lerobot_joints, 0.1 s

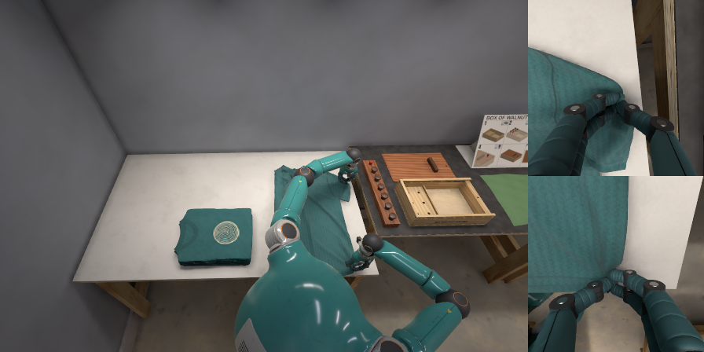R joints 102 31 -73 114 -99 92 -45, 354 37 29, 0 1 -100, 86 -51 0, 0, tips 0 -13 143, 12 -1 145, -12 -2 145. L joints 94 60 -64 50 -99 80 -35, 678 413 34, 15 7 -99, 70 -71 5, 0, tips 0 7 145, 12 -4 146, -12 -4 146. Torso joints 403. Base. Camera -247 -117 1201, 37 53 -76, 82 -58 -1
{"right_j1.pos": 101.8, "right_j2.pos": 31.0, "right_j3.pos": -72.8, "right_j4.pos": 114.3, "right_j5.pos": -98.7, "right_j6.pos": 91.7, "right_j7.pos": -44.7, "right_grip.pos": 0, "right_thumb_x.pos": 0.0, "right_thumb_y.pos": -13.0, "right_thumb_z.pos": 143.0, "right_index_x.pos": 11.5, "right_index_y.pos": -0.9, "right_index_z.pos": 144.5, "right_middle_x.pos": -11.5, "right_middle_y.pos": -1.5, "right_middle_z.pos": 144.5, "left_j1.pos": 93.6, "left_j2.pos": 60.2, "left_j3.pos": -63.5, "left_j4.pos": 49.9, "left_j5.pos": -99.2, "left_j6.pos": 80.0, "left_j7.pos": -34.6, "left_grip.pos": 0, "left_thumb_x.pos": 0.0, "left_thumb_y.pos": 7.5, "left_thumb_z.pos": 145.0, "left_index_x.pos": 11.5, "left_index_y.pos": -3.7, "left_index_z.pos": 146.1, "left_middle_x.pos": -11.5, "left_middle_y.pos": -4.3, "left_middle_z.pos": 146.2, "t1.pos": 403.5, "forward.pos": 0.0, "left.pos": 0.0, "turn_left.pos": 0.0}

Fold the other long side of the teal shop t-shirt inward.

{"right_j1.pos": 101.6, "right_j2.pos": 31.5, "right_j3.pos": -72.7, "right_j4.pos": 114.9, "right_j5.pos": -98.7, "right_j6.pos": 91.8, "right_j7.pos": -43.8, "right_grip.pos": 0, "right_thumb_x.pos": 0.0, "right_thumb_y.pos": 12.6, "right_thumb_z.pos": 128.1, "right_index_x.pos": 11.5, "right_index_y.pos": -21.6, "right_index_z.pos": 131.3, "right_middle_x.pos": -11.5, "right_middle_y.pos": -21.5, "right_middle_z.pos": 131.7, "left_j1.pos": 94.5, "left_j2.pos": 58.4, "left_j3.pos": -64.0, "left_j4.pos": 48.1, "left_j5.pos": -100.6, "left_j6.pos": 78.9, "left_j7.pos": -33.7, "left_grip.pos": 0, "left_thumb_x.pos": 0.0, "left_thumb_y.pos": -24.1, "left_thumb_z.pos": 124.2, "left_index_x.pos": 11.5, "left_index_y.pos": 21.5, "left_index_z.pos": 131.3, "left_middle_x.pos": -11.5, "left_middle_y.pos": 19.7, "left_middle_z.pos": 132.2, "t1.pos": 403.5, "forward.pos": 0.0, "left.pos": 0.1, "turn_left.pos": 0.0}
